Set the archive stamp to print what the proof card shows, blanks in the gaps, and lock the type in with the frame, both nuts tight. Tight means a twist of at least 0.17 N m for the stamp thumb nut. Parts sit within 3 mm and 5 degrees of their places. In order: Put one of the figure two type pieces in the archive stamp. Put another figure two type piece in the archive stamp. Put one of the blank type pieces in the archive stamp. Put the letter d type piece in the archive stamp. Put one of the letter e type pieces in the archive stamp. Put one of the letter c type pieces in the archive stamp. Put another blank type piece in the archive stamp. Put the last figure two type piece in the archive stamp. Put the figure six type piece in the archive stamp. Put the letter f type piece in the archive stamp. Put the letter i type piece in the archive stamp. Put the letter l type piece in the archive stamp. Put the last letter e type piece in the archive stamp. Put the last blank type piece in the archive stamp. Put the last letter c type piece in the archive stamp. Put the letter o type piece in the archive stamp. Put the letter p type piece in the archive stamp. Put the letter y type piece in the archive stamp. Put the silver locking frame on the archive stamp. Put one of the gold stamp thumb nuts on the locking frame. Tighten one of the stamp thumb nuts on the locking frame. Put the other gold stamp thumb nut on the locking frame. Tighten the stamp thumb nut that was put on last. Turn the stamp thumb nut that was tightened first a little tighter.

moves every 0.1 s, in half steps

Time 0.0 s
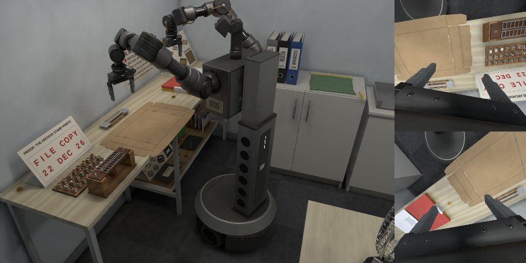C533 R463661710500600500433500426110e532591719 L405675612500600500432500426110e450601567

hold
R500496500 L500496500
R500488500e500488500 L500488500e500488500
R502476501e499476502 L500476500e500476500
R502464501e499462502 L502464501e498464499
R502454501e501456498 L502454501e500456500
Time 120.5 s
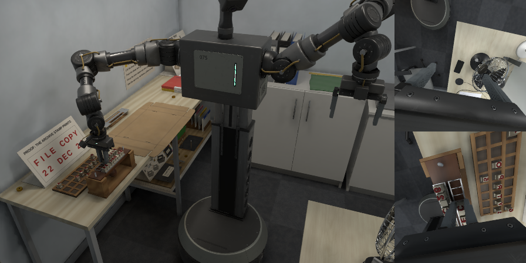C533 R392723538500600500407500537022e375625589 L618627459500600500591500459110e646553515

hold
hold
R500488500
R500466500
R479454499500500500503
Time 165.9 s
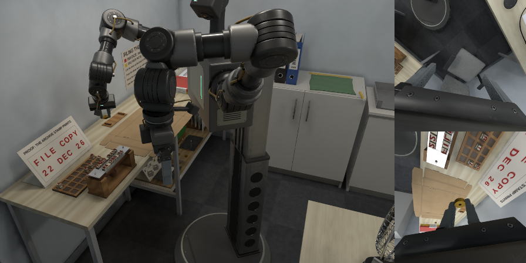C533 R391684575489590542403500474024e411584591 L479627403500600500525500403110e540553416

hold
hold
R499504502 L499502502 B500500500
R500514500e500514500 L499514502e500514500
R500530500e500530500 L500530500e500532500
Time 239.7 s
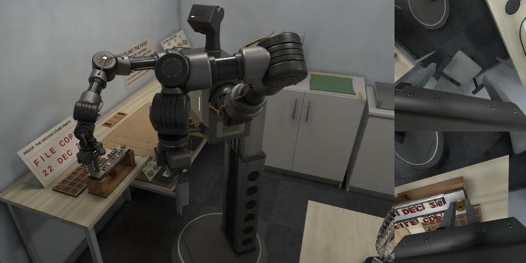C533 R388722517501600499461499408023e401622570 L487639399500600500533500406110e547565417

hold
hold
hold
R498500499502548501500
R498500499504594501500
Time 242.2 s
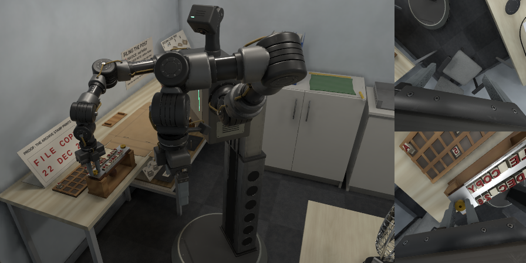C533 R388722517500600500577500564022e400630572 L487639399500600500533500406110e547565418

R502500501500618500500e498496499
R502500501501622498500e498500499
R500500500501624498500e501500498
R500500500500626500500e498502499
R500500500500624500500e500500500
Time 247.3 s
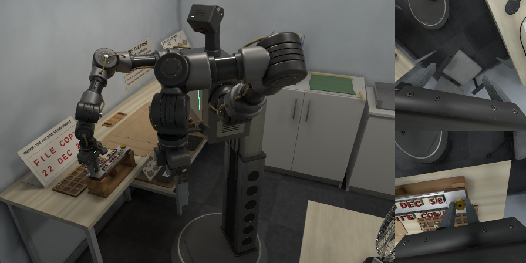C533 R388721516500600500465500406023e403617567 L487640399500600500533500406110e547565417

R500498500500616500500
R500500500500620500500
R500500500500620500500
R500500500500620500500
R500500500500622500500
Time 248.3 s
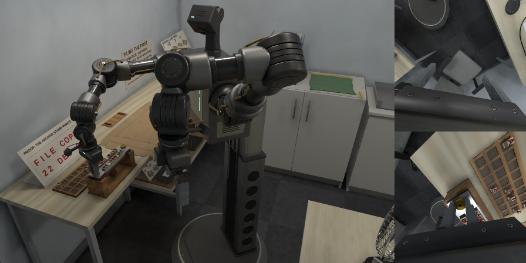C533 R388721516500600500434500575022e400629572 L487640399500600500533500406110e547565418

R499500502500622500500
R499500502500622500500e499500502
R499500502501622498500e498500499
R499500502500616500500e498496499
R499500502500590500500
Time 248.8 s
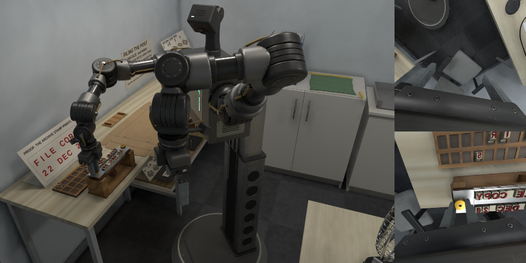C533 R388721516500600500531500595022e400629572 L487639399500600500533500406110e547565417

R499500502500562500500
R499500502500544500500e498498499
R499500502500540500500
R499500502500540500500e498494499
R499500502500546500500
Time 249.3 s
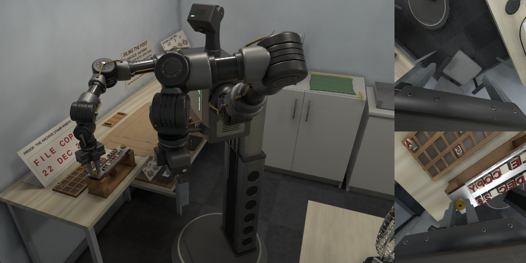C533 R388721516500600500569500572022e400629572 L487640399500600500533500406110e547565417

R499500502501572498500e499494497
R499500502501600498500e501498498
R499500502500616500500e497500501
R499500502502620501500e499500497
R499500502501620498500e498500499
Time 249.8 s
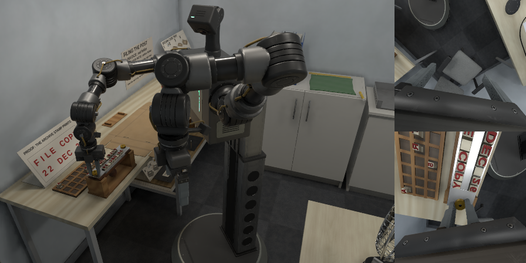C533 R388721516500600500600500498022e400629572 L487640399500600500533500406110e547565418

R501500503501620498500e498500499
R501500503501622498500e498496499
R501500503501622498500
R501500503501622498500e497514503
R500500500501614498500
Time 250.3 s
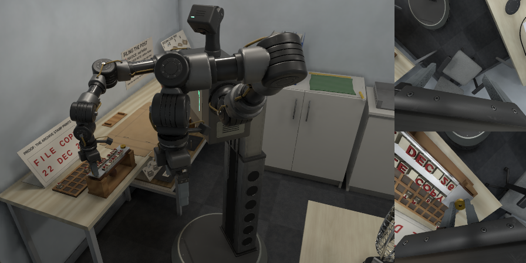C533 R388721517500600500549500413022e400630572 L487639399500600500533500406110e547565417

R500500500500574500500
R500500500500532500500
hold
hold
R500500500500500500514
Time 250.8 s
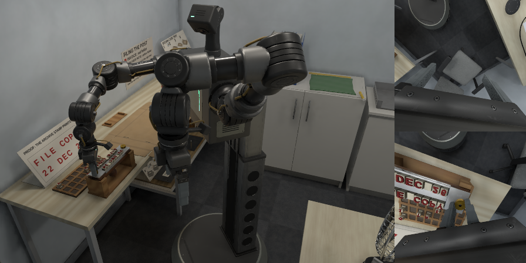C533 R388722517500600500518500402022e400632572 L487639399500600500533500406110e547565417

R500500500500500500512
hold
hold
R502498501500492500500
R502498501500454500500
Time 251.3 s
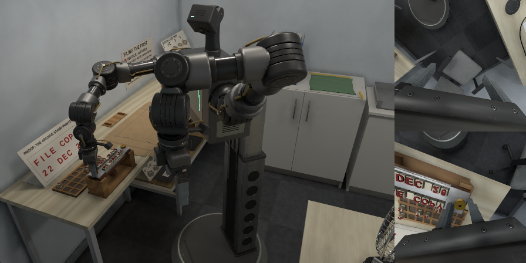C533 R388721516500600500522500402034e400632572 L487639399500600500533500406110e547565417

R499498502500410500500
R500500500500384500500
R500500500500378500500e503466491
R500498500498380499500
R499498502500378500500
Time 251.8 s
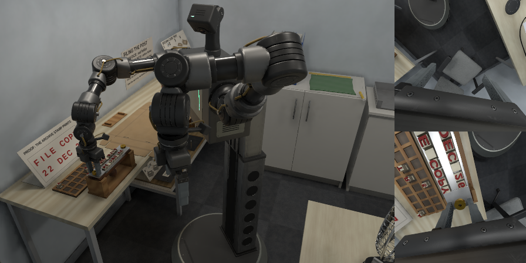C533 R388721516500600500593500464034e401626570 L487639399500600500533500406110e547565417

R501500503500378500500
R502498501500378500500e508468488
R502498501498378499500
R500498500498378499500
R499500502500380500500e504486495
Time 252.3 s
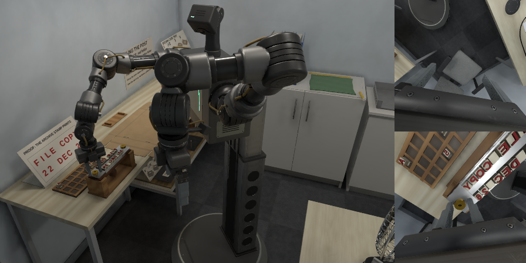C533 R388721517501600500577500563034e403619568 L487639399500600500533500406110e547565417

R500500500499380502500e501498498
R498500499499380502500e500500500
R500500500500378500500e499502502
R500500500500378500500e500502500
R500500500500384500500e499500502
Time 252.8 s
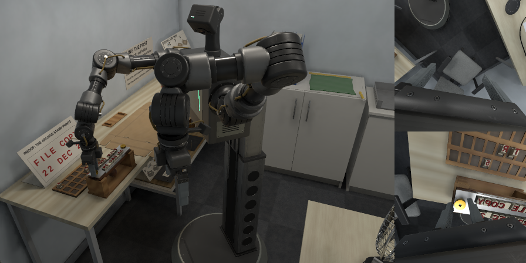C533 R388721517500600500484500599034e403619568 L487639399500600500533500406110e547565417

R500500500500410500500
R500500500500440500500e499498502
R500498500500456500500e496506507
R499500502500460500500
R500500500500460500500
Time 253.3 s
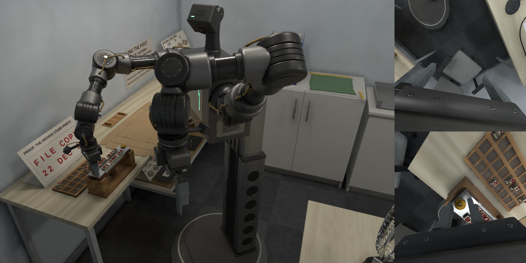C533 R388721517500600500438500579034e403619568 L487639399500600500533500406110e547565417

R499500502500456500500e499500502
R502500501498430499500
R502500501498400499500e500498500
R500500500500382500500e500500500
R500500500500378500500e501502498
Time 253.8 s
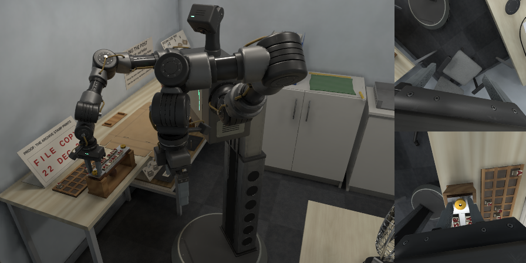C533 R388721517500600500401500515034e403618568 L487639399500600500533500406110e547565417

R500500500500378500500e500500500
R500498500500378500500e500500500
R500500500500378500500e499500502
R500500500500378500500
R500500500498378499500e506480494
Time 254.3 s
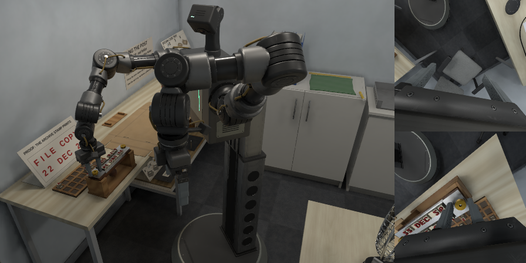C533 R388721517500600500438500422034e403618567 L487639399500600500533500406110e547565417

R499498502498386499478
R499500502500426500500
R500498500500468500500
R500500500500494500500
hold
hold
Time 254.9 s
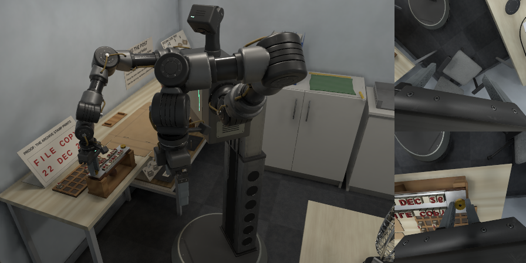C533 R388721517500600500477500403024e405615566 L487639399500600500533500406110e547565417

R500500500500508500500
R500500500500546500500
R500500500500590500500
R500500500500614500500
R500500500500620500500
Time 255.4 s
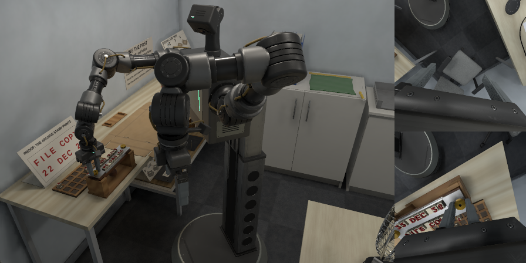C533 R388721517500600500433500426024e403618568 L487639399500600500533500406110e547565417

R500500500500622500500
R500500500500624500500
R500500500500620500500
R500500500500620500500
R500500500500622500500
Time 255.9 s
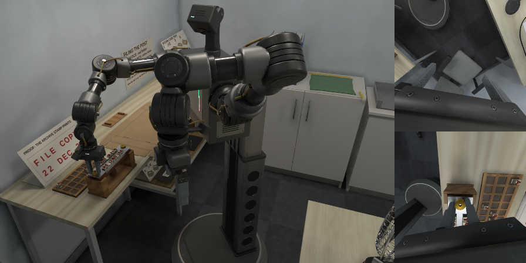C533 R388721517500600500402500521024e401626571 L487639399500600500533500406110e547565417

R500500500500616500500e496520505
R500500500500592500500e497506501
R500500500500562500500
R500500500500544500500
R500500500500540500500e498498499
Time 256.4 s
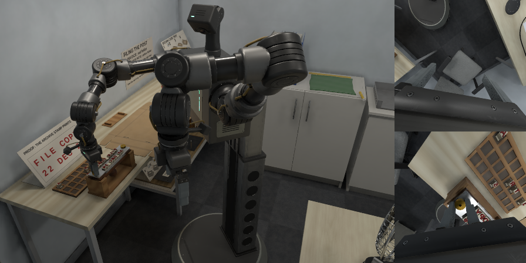C533 R388721517500600500440500580024e400629572 L487640399500600500533500406110e547565417

R500500500500540500500e501488496
R500500500500540500500
R500500500500540500500
R500500500500540500500
R500500500500540500500e500502500
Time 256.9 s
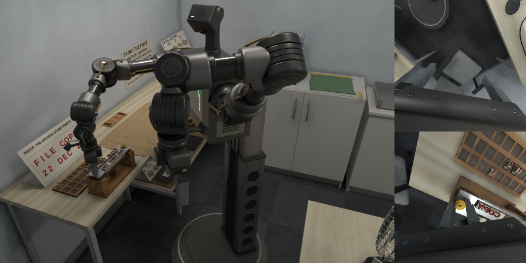C533 R388721517500600500471500596024e400629572 L487639399500600500533500406110e547565417

R500500500500540500500e499494497
R500500500500540500500
R500500500500544500500
R500500500500572500500e500498500
R500500500500600500500
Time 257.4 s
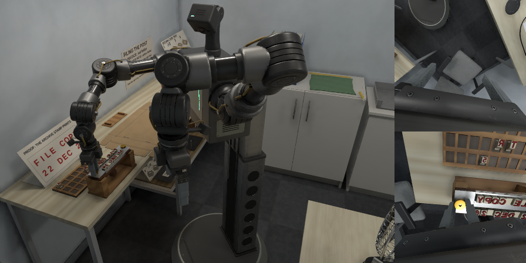C533 R388721517500600500513500599024e400629572 L487640399500600500533500406110e547565417

R500500500500616500500e500500500
R500500500500622500500e498498499
R500500500500620500500e501494498
R500500500500620500500e500500500
R500500500500622500500e500500500
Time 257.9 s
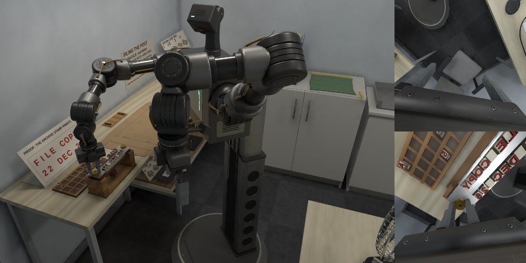C533 R388721517500600500591500541024e400629571 L487639399500600500533500406110e547565417

R500500500500624500500e500502500
R500500500500622500500e498500499
R500500500500622500500e498502499
R500500500500622500500e498502499
R500500500500622500500
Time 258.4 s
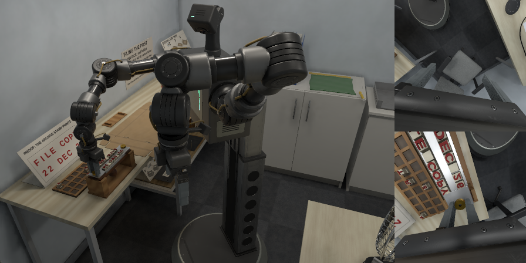C533 R388721517500600500580500440024e400629572 L487639399500600500533500406110e547565417

R500500500500620500500
R500500500500614500500e500522506
R500500500500574500500
R502500501500532500500
hold
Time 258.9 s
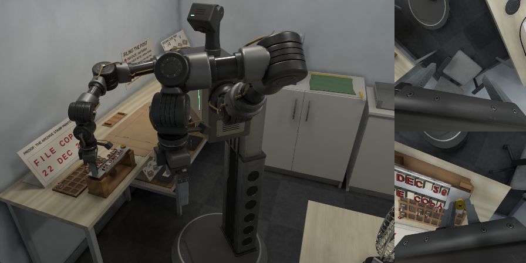C533 R388721517500600500519500402024e400633572 L487639399500600500533500406110e547565417

hold
hold
R499500502500498500515
R499500502500498500510
hold
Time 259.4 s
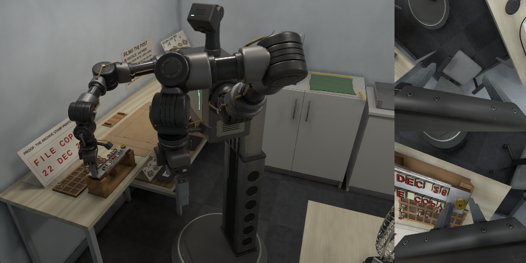C533 R388721517500600500519500402037e400633572 L487639399500600500533500406110e547565417

R500500500
hold
hold
R500500500500476500500
R500500500500432500500
R500500500500396500500
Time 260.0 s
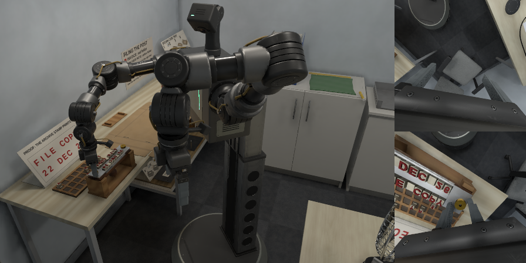C533 R388722517500600500546500411034e400632572 L487639399500600500533500406110e547565417

R500498500500380500500e500472494
R502498501500378500500
R502498501500378500500e502466494
R499500502500380500500
R499500502500380500500
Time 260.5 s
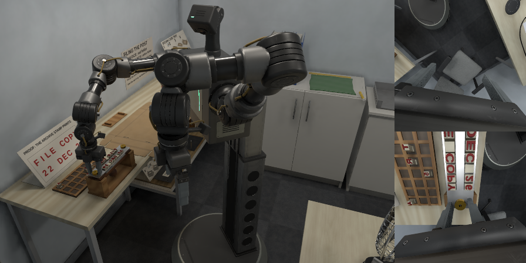C533 R388722517500600500600500495034e401625570 L487639399500600500533500406110e547565418

R500500500500378500500e509464486
R500500500500378500500
R500498500500380500500e508476490
R500498500500378500500e503490497
R500500500500378500500e500498500
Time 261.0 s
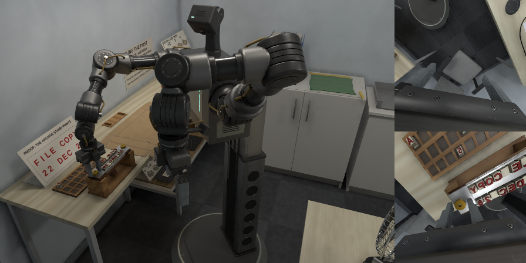C533 R388721517500600500554500584034e403619568 L487639399500600500533500406110e547565417

R499500502498378499500e501498498
R499500502500378500500e500500500
R500500500500380500500e500500500
R501500498500396500500e500500500
R500500500500424500500
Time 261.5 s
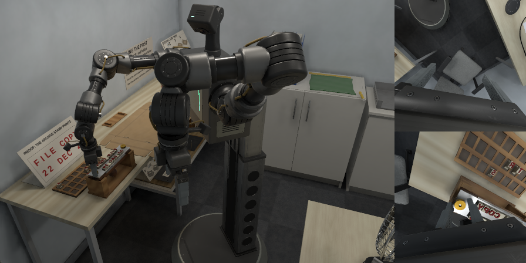C533 R388722517500600500461500592034e403619568 L487639399500600500533500406110e547565417

R499500502500450500500
R499498502500460500500e499498502
R500500500498460499500e496508507
R500500500498460499500
R500500500500444500500e500500500
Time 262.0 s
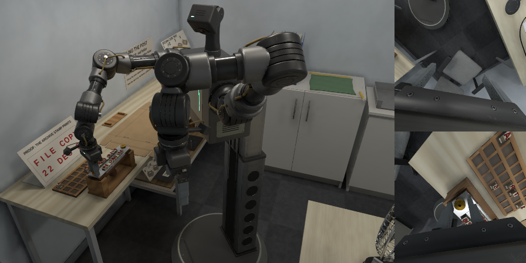C533 R388721517501600500430501572034e403619568 L487639399500600500533500406110e547565417

R502500501500414500500e501500498
R500500500500390500500e500502500
R500500500499380502500e500500500
R500500500499396502500e500500500
R500500500500424500500
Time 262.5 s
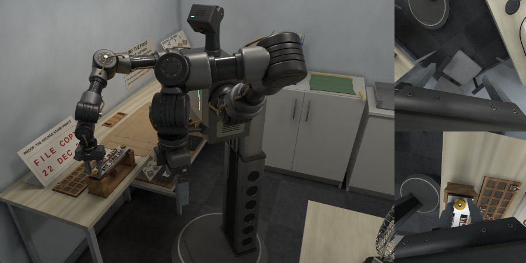C533 R388722517500600500400500492034e403619568 L487639399500600500533500406110e547565417

R499500502501448498500
R500498500500458500500e500500500
R500498500500460500500
R500500500500460500500
R499500502500444500500e499500502
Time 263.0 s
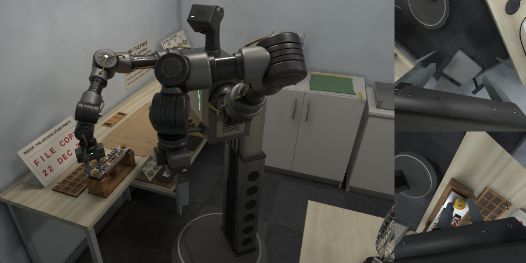C533 R388722517500600500410500455034e403618567 L487639399500600500533500406110e547565417

R500500500498414499500e496508507
R500500500498390499500e499500502
R500500500500380500500
R502500501500404500478
R502498501500450500500
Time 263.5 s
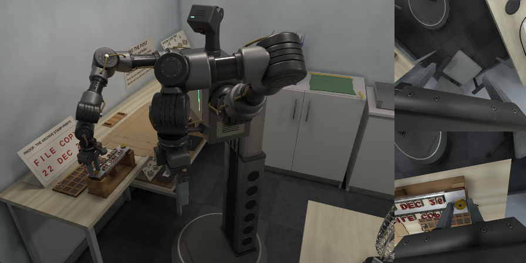C533 R388722517500600500473500404034e404616566 L487639399500600500533500406110e547565418

R500500500500484500500
hold
R499500502
hold
R499500502500526500500
R499500502500570500500
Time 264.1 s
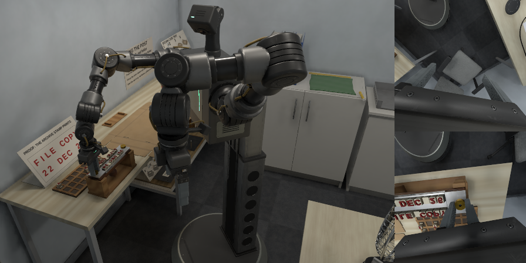C533 R388721517500600500471500404022e404616566 L487639399500600500533500406110e547565417

R500500500500604500500
R500500500500618500500
R500500500500620500500
R500500500500622500500
R500500500500622500500
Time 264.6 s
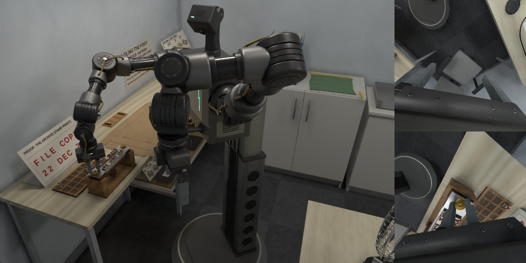C533 R388722517500600500404500470022e402623570 L487639399500600500533500406110e547565417

R500500500500622500500
R500500500500604500500
R500500500500574500500
R500500500500550500500
R500500500500542500500
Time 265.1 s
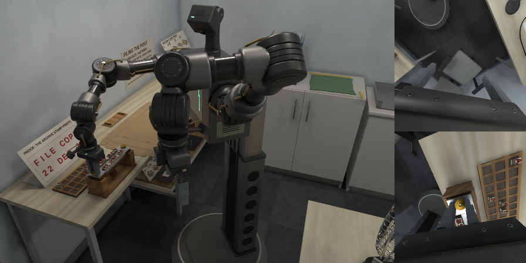C533 R388722517500600500411500547022e400629572 L487639399500600500533500406110e547565417

R500500500500540500500e498500499
R500500500500540500500
R500500500500538500500e501494498
R500500500500540500500
R500500500500540500500
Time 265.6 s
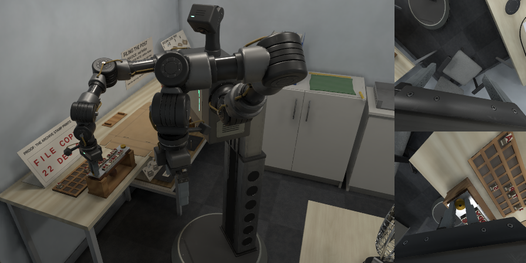C533 R388722517500600500433500574022e400629572 L487639399500600500533500406110e547565417

R500500500500540500500e498498499
R500500500500540500500
R500500500500540500500
R500500500500556500500e498496499
R500500500500586500500e501494498
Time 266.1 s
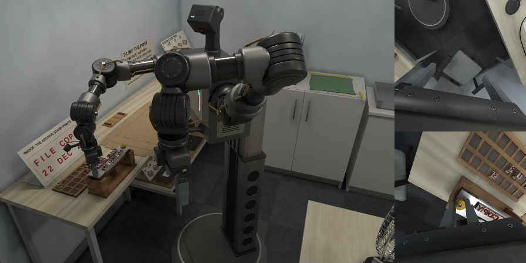C533 R388722517500600500465500594022e400629572 L487639399500600500533500406110e547565417

R500500500500610500500e501494498
R500500500501618498500e498504499
R500500500501620498500e500504500
R500500500500622500500e498500499
R500500500500622500500e498498499
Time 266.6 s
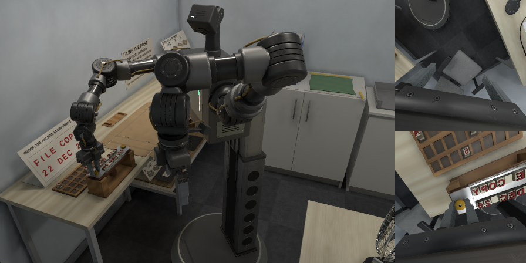C533 R388722517500600500560500580022e400629572 L487639399500600500533500406110e547565417

R500500500500622500500e498500499
R500500500500620500500e498500499
R500500500501622498500e498504499
R500500500501622498500e501498498
R500500500501622498500e501498498
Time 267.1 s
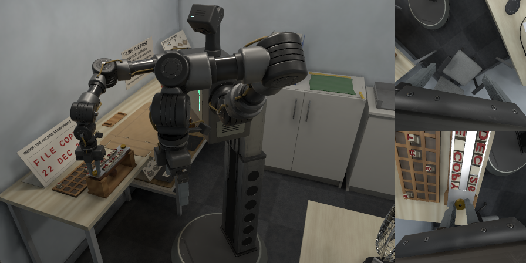C533 R388722517500600500599500488022e400629572 L487640399500600500533500406110e547565417

R500500500500622500500e498500499
R500500500500622500500e498500499
R500500500500622500500
R500500500500622500500e500518506
R500500500500596500500
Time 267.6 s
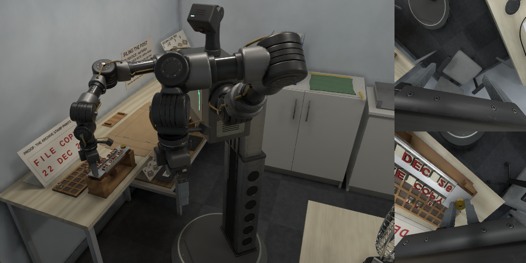C533 R388722517500600500540500408022e400631572 L487640399500600500533500406110e547565417

R500500500500552500500
hold
hold
hold
R500500500500500500515
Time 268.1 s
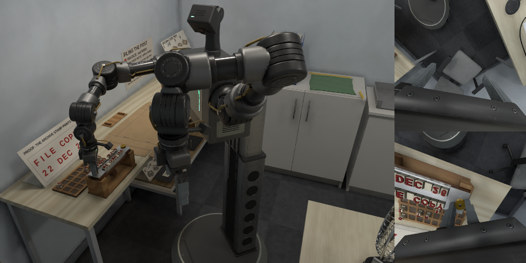C533 R388722517500600500518500402022e400632572 L487639399500600500533500406110e547565417

R500500500500500500512
hold
hold
R499500502500476500500
R499500502500432500500
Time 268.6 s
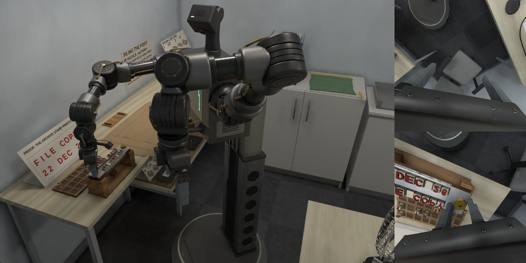C533 R388722517500600500528500404034e400632572 L487639399500600500533500406110e547565417

R500500500500394500500e503472492
R500500500500380500500
R500498500500378500500
R500498500500380500500
R499498502500378500500e505466491
